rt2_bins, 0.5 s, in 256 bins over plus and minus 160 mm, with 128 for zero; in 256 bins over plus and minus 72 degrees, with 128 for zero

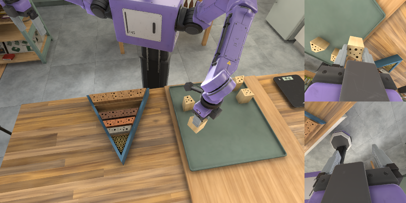R 388 -412 352, 0 0 -100, 0 -100 0, 94. L 518 373 198, 0 0 -100, 82 -57 0, 45. Base. Camera 875 287 787, -53 -17 -83, -30 95 0

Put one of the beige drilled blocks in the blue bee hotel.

0 128 128 128 128 128 128 0 110 46 128 128 128 53 160 128 128 128
